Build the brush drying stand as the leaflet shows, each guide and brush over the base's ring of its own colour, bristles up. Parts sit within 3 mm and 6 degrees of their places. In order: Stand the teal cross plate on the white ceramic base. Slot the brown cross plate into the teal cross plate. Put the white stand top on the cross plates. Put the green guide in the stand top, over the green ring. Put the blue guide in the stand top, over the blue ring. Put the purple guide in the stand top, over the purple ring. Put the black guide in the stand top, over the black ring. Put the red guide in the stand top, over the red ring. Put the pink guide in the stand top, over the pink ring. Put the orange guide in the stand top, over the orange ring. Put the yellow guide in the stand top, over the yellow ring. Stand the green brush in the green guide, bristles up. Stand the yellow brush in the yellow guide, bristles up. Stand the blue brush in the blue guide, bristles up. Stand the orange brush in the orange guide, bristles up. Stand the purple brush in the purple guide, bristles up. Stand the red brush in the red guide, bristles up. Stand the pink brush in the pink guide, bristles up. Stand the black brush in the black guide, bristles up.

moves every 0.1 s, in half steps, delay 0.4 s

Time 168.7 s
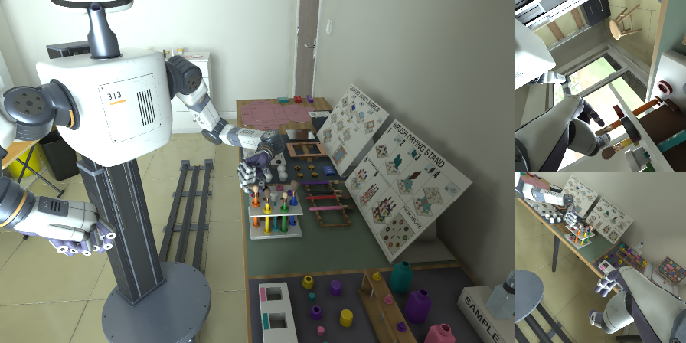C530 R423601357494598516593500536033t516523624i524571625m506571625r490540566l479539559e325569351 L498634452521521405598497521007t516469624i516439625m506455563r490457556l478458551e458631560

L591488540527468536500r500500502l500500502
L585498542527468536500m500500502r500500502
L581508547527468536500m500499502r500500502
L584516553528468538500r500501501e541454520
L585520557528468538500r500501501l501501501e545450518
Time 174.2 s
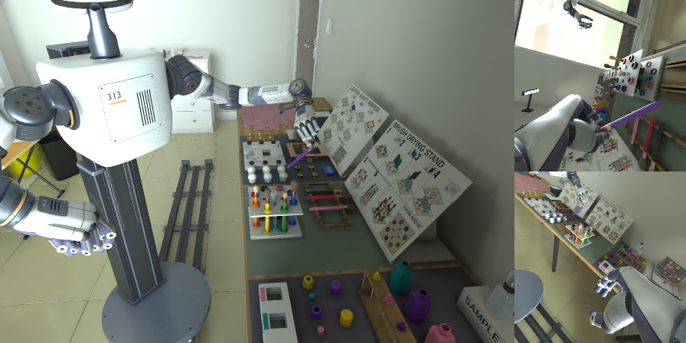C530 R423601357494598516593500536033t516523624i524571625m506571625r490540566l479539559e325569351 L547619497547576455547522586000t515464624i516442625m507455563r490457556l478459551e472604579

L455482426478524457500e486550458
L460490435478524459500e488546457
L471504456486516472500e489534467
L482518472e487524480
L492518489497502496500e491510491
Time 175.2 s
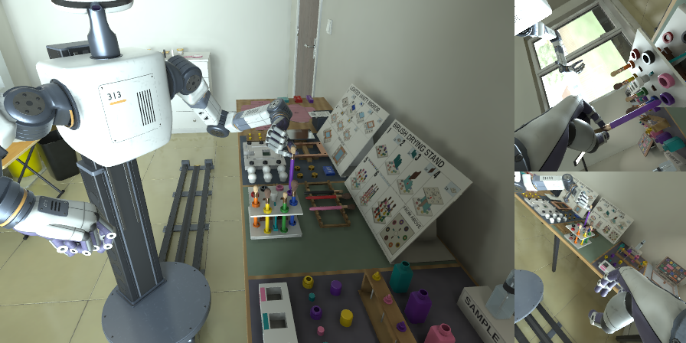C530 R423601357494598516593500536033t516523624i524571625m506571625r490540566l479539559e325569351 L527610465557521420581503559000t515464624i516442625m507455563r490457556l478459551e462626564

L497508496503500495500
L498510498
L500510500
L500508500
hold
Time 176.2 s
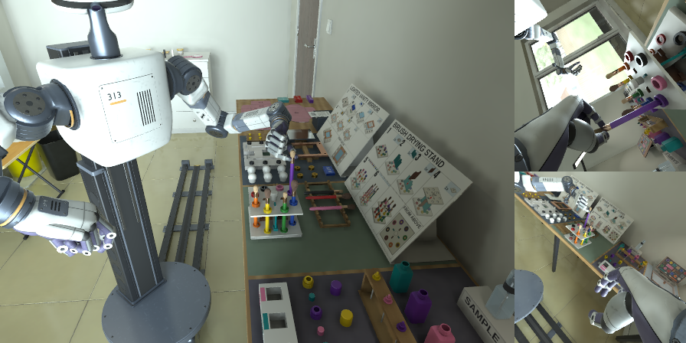C530 R423601357494598516593500536033t516523624i524571625m506571625r490540566l479539559e325569351 L526613464557521421581501559000t515464624i516442625m507455563r490457556l478459551e461626564

L500552500
L500558502
L500560502
L500550500
L500540500
L500528500
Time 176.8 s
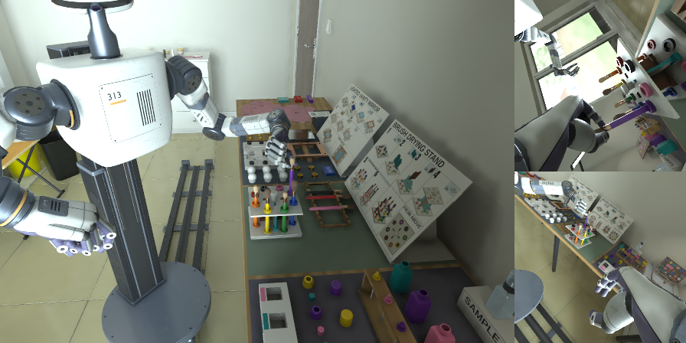C530 R423601357494598516593500536033t516523624i524571625m506571625r490540566l479539559e325569351 L526621464557520420581501558000t515464624i516442625m507455563r490457556l478459551e457629562

L500520500
L500512500
hold
hold
hold
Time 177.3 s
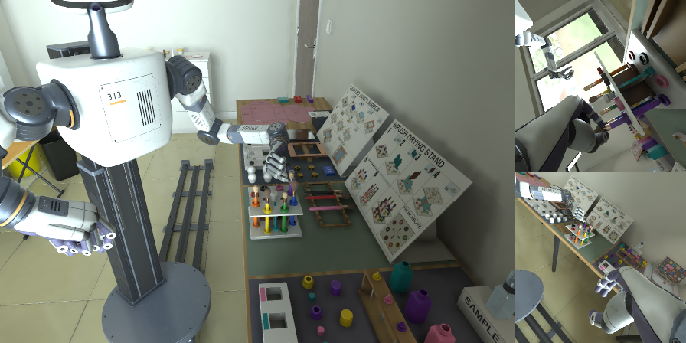C530 R423601357494598516593500536033t516523624i524571625m506571625r490540566l479539559e325569351 L526632465557520420581501558000t515464624i516442625m507455563r490457556l478459551e453632559

L500500502t501495499i501505499
L500502502t499500500i500501500
Lt500502500i500498500
Lt500504500i499496500
L498500500
L495498507t500504500m500500501
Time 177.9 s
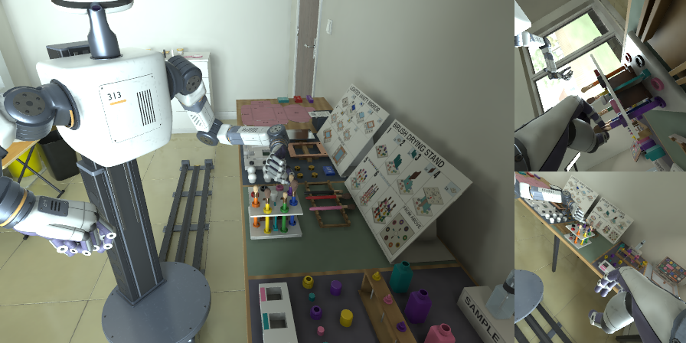C530 R423601357494598516593500536033t516523624i524571625m506571625r490540566l479539559e325569351 L526634465557521421581501559001t515464625i516441625m507455563r490457556l478459551e452632559

L485494522m500500502r500500503l501502503e480490519
L477490538500500502500m500501507r500501504l500502505e472482528
L494482541506494511500m500501505r500502507l500501504
L519476536511488523500m500503505r500501504l500501502
L548476527517480534500m499501504r500500503l500500502
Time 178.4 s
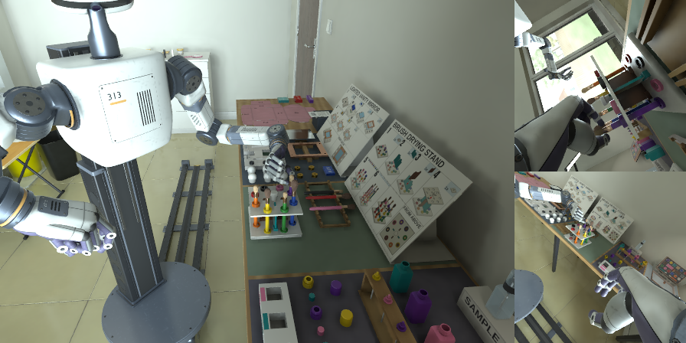C530 R423601357494598516593500536033t516523624i524571625m506571625r490540566l479539559e325569351 L526634466557521421581501559007t515469625i516437626m507455563r490457556l478459551e452632559

L566480521520476542500r500500502
L573488516521476546500
L575496514521476546500m500499502r500500502l501500502
L575506514521476548500r500500502e589436517
L572514512523474547500m500499502r500501501
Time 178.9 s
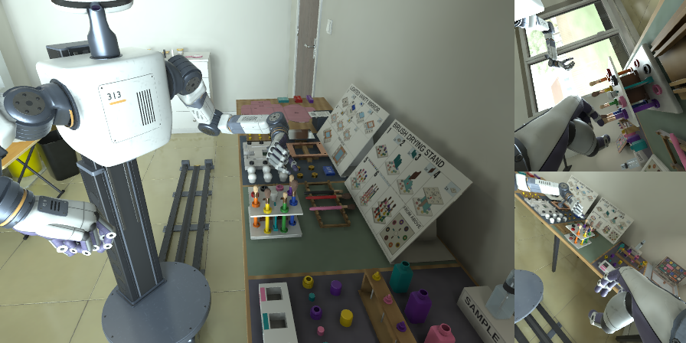C530 R423601357494598516593500536033t516523624i524571625m506571625r490540566l479539559e325569351 L530630475559539429574510567007t515470625i515437626m506458571r490458563l478461556e453625568

L570522512523476545500r500501501l500500501
L572528512520476544500l500500501
L575532514521474546500
L575534514523474545500
L577534513523476545500
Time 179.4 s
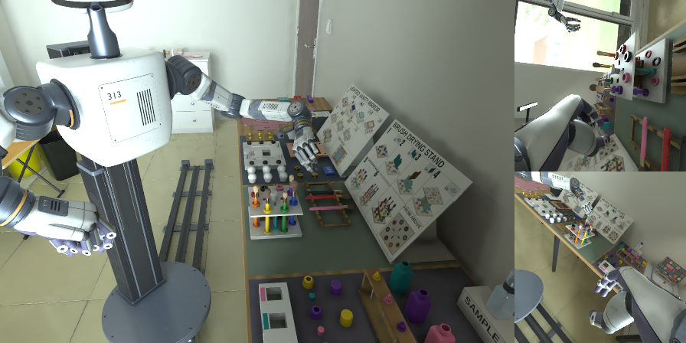C530 R423601357494598516593500536033t516523624i524571625m506571625r490540566l479539559e325569351 L549632479548574453550521584008t515470625i516437626m506457574r490459565l479461559e476610572

L574536512523476545500
L568538510522476543500
L562542507522476543500
L543548504520476542500
L522552501520478538500
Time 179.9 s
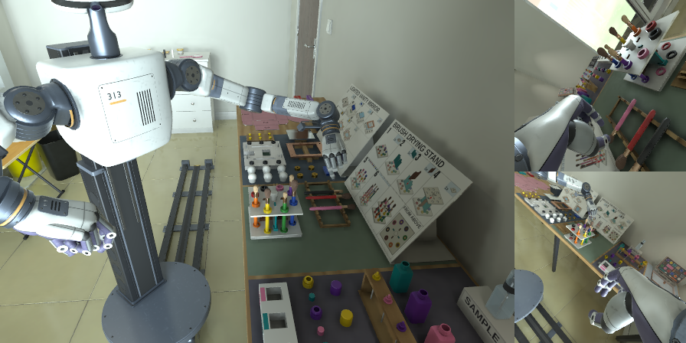C530 R423601357494598516593500536033t516523624i524571625m506571625r490540566l479539559e325569351 L567642484520595477522518596008t515470625i516437626m506456574r490460566l479461559e497600563

L506546499516484528500
L500534498511490519500
L498518498505494509500
hold
hold
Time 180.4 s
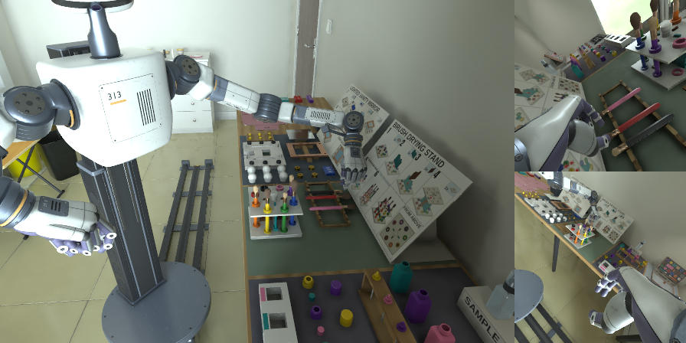C530 R423601357494598516593500536033t516523624i524571625m506571625r490540566l479539559e325569351 L577654486485599496497504600008t515470625i516437626m506456574r490460566l479461559e511601541

L500500500
hold
L500508498
L498520498
L497528496
L496528499
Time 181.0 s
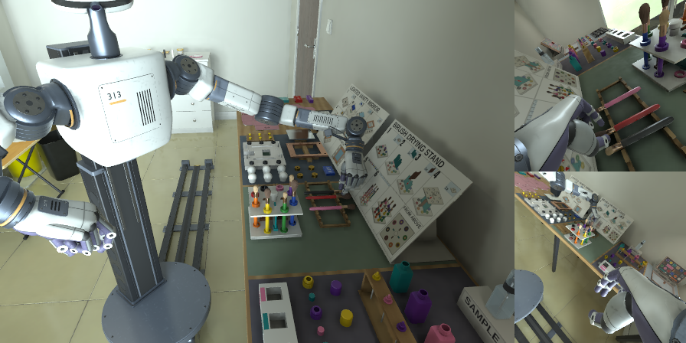C530 R423601357494598516593500536033t516523624i524571625m506571625r490540566l479539559e325569351 L577658486479598499493500600008t515470625i516437626m506456574r490460566l479461559e512602536

L496520499t500494500i500506500
L496510501
L496502501t500494500i500506500
Lt500499500i501505500
Lt501495498i501506498
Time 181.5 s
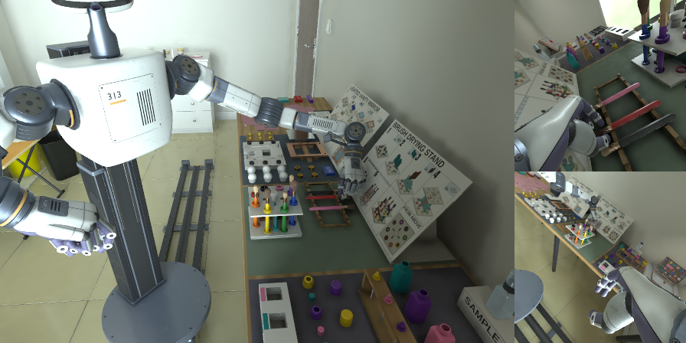C530 R423601357494598516593500536033t516523624i524571625m506571625r490540566l479539559e325569351 L576663486479598499494500600008t515470625i516437626m506456574r490460566l479461559e512603535

Lt501491497i502510496m500500497r500500497l500500498
Lt501488496i502510496l501500497
L500496500i502511496m500500497
L500474500m500500497r500500497l501499497
L496450501498502498500m500500497r500500497
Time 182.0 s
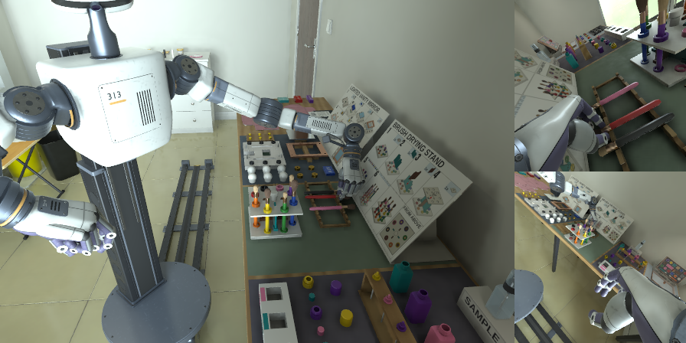C530 R423601357494598516593500536033t516523624i524571625m506571625r490540566l479539559e325569351 L575664486479598499494500600001t515466625i516443626m506456574r490460566l479461559e511604535

L484430500490510489500m500500497l500500498
L466422501483518478500m500500497r500500497l500500498
L452414503475526467500e459482597
L442412502468532462500m500500497r500499497l500499498e454474600
L435416497468534462500
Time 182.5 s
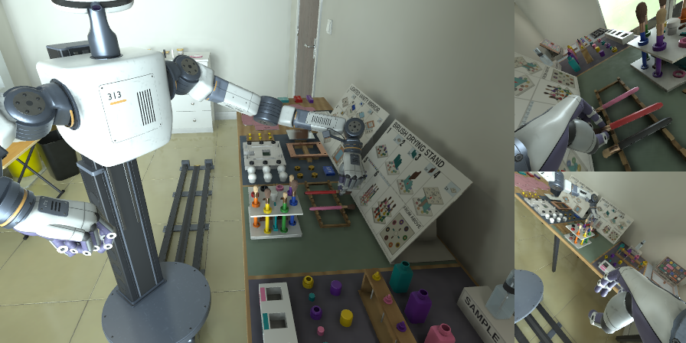C530 R423601357494598516593500536033t516523624i524571625m506571625r490540566l479539559e325569351 L575657486481598498495501600000t515465624i516443626m506456569r490460561l479460555e511603537

L431422496468534462500t502489497m500500497l500499498
L426428494466534460500r499499498
L424436493466534460500
L420444489468532462500m500499499r499499499l500499499
L415450488468534462500
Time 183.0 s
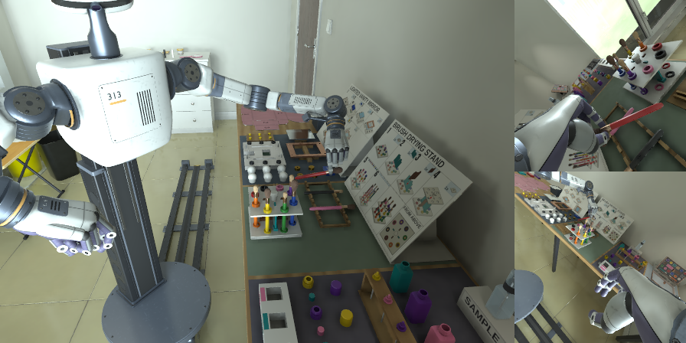C530 R423601357494598517593500536033t516523624i524571625m506571625r490540566l479539559e325569351 L562635485508597476524522595000t515465624i516443626m506456565r491459558l479459552e501598560

L413460486468532462500
L411466485468532462500
L406472481468534462500
L402474480468534462500
L402476478468534460500
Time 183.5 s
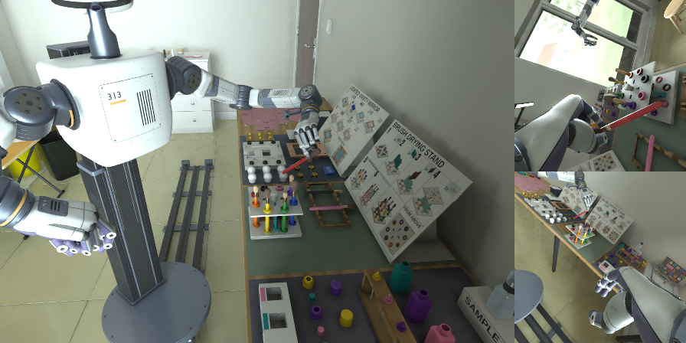C530 R423601357494598517593500536033t516523624i524571625m506571625r490540566l479539559e325569351 L542618481528578444560531574001t515465624i516443626m506455563r490458556l478458551e485601573

L402478476468534460500
L406478475468534462500e448544477
L409482475469532464500e456536476
L431496471476526471500
L459510466485518482500
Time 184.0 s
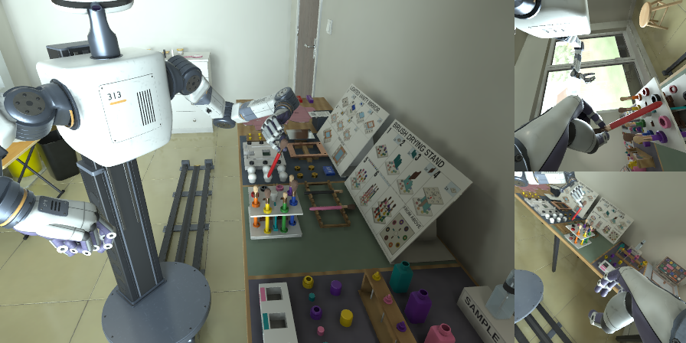C530 R423601357494598516593500536033t516523624i524571625m506571625r490540566l479539559e325569351 L517610475531547417587521544001t515465624i516443626m506455563r490458556l478458551e467619570

L483522464493510491500
L498526470
L501518482
L501506494
hold
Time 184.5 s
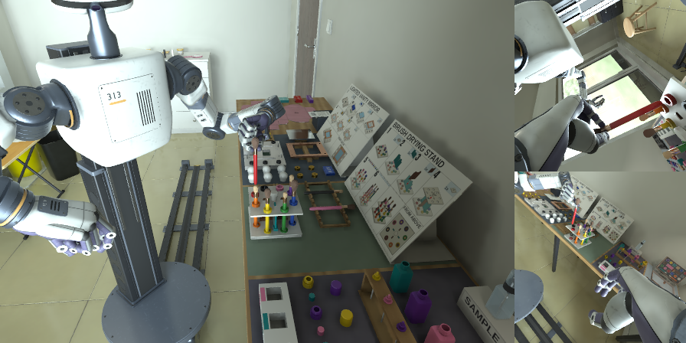C530 R423601357494598516593500536033t516523624i524571625m506571625r490540566l479539559e325569351 L498607467519521404598503521001t515465624i516443626m506455563r490458556l478458551e458628563

hold
hold
L500506498
L497512496498500500500
L498514498
L498512500
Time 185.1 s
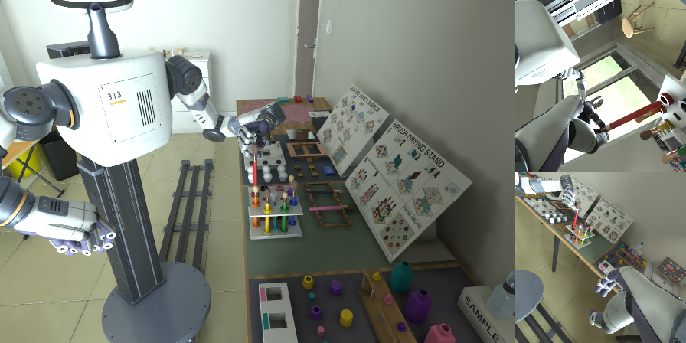C530 R423601357494598516593500536033t516523624i524571625m506571625r490540566l479539559e325569351 L499610463519521404598503520001t515465624i516443626m506455563r490458556l478458551e458630561

hold
hold
hold
L500512500
L500526500
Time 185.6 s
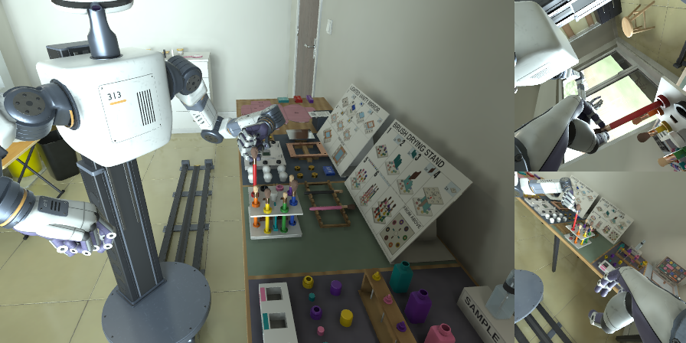C530 R423601357494598516593500536033t516523624i524571625m506571625r490540566l479539559e325569351 L498613463519520404598504520001t515465624i516443626m506455563r490458556l478458551e456631560

L500540500
L500552500
L500558500
L502560500e479506497
L500550500e486502498
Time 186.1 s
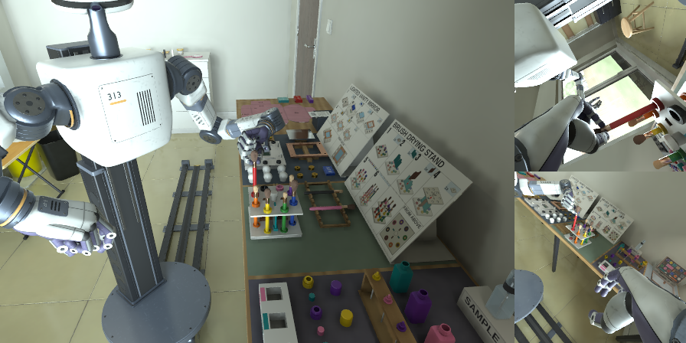C530 R423601357494598516593500536033t516523624i524571625m506571625r490540566l479539559e325569351 L498617463519520404598504520001t515465624i516443626m506455563r490458556l478458551e455631560

L500540500e490502497
L500530500
L500520500
L500510500t503489497r500499500
hold
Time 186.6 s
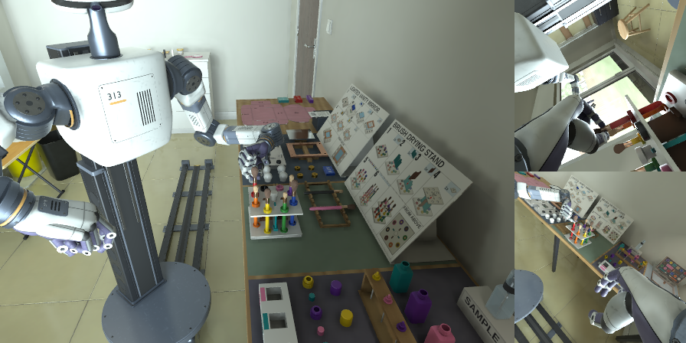C530 R423601357494598516593500536033t516523624i524571625m506571625r490540566l479539559e325569351 L498630463519519404598504520001t515465624i516443626m506455563r490458556l478458551e450633559

hold
hold
L502502500t501495498i500505498
Lt499500500i500501500
L500502500t500502500i500498500
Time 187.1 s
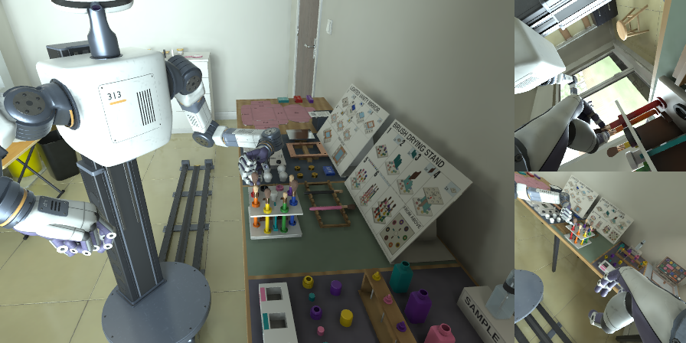C530 R423601357494598516593500536033t516523624i524571625m506571625r490540566l479539559e325569351 L498634463519520404598504520001t516465625i516443626m506455563r490457556l478458551e448633558

Lt500504500i500496500
L499500504t500505500i499494500m500500502r500501502l500501501
L497498510i499495500m500499504r500500504l501503503
L494494529t500501500i499497500m500500505r500501504l500501504
L497488549501498504500m500502508r500502507l500501503
L518480552508490513500t500499500i500501500m500502506l501501506
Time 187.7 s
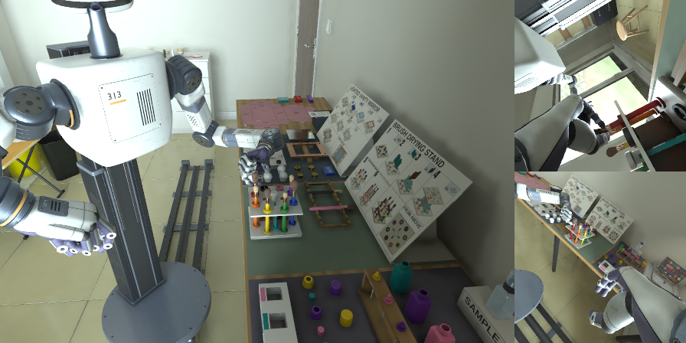C530 R423601357494598516593500536033t516523624i524571625m506571625r490540566l479539559e325569351 L498635463519520404598504520004t516467625i516441626m506455563r490457556l478458551e449633558

L547472544518480524500
L575474528527474533500m500500502r500500502
L593482515532470538500m500500502e572466526
L598492504532468540500r500500501e580464521
L595502501532466540500e579464515
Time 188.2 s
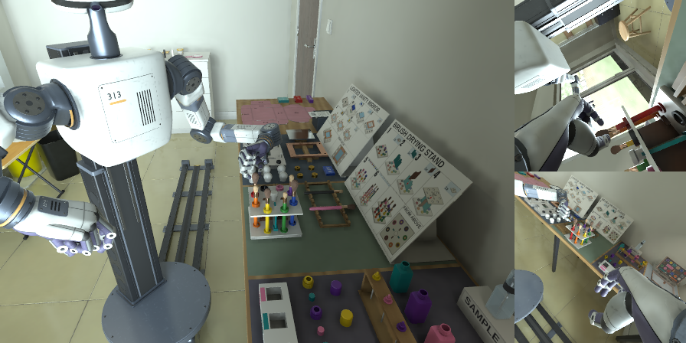C530 R423601357494598516593500536033t516523624i524571625m506571625r490540566l479539559e325569351 L499632472521523405597507523008t515470625i515436626m506457571r490460563l478460556e446630562

L594512495532466540500e582462506
L596520490532466540500e587460498
L599526486532466540500e591456489
L601528484532466540500
L603530483532466540500
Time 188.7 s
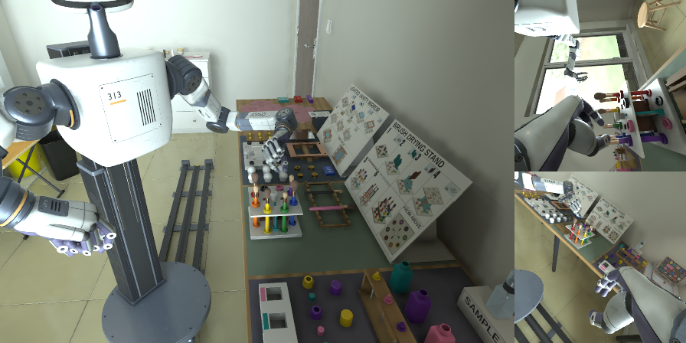C530 R423601357494598516593500536033t516523624i524571625m506571625r490540566l479539559e325569351 L522630476531555423581527552008t515470625i516437626m506457574r490460566l479461559e463622568

L601530486532466540500
L601530486532468540500
L603532483532468540500
L603534483532466540500
L595538484534468538500
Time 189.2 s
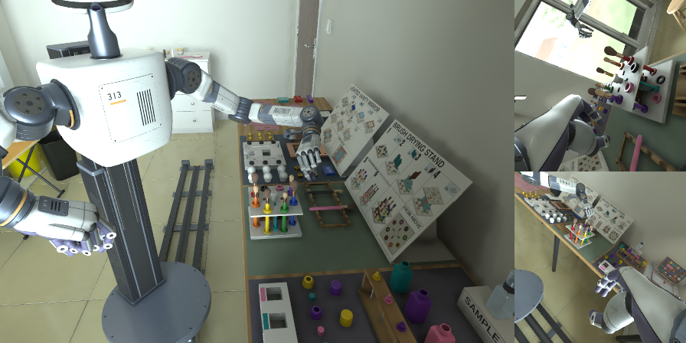C530 R423601357494598516593500536033t516523624i524571625m506571625r490540566l479539559e325569351 L548637474524584452550532581008t515470625i516437626m506457574r490460566l479461559e487611564

L571548486532470538500
L544556486529472536500
L517554490524478527500
L501542494519484518500
L496526499
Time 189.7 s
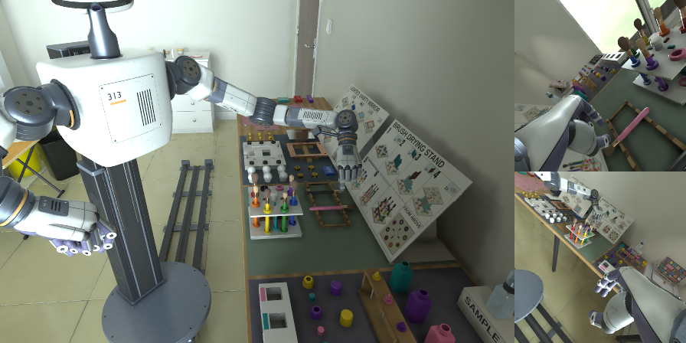C530 R423601357493598516593500536033t516523624i524571625m506571625r490540566l479539559e326569351 L573646472499598482513518598008t515470625i516437626m506457574r490460566l479461559e509605540

L498508498502498502500
hold
hold
hold
hold
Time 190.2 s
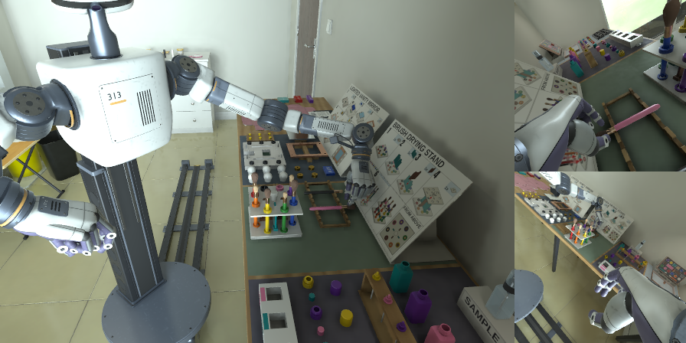C530 R423601357494598516593500536033t516523624i524571625m506571625r490540566l479539559e325569351 L578658470479598499493500600008t515470625i516437626m506457574r490460566l479461559e515603525

L500514500
L498526498
L495530497
L496524499t500494500i501506500
L496514501
L496504501i500507500
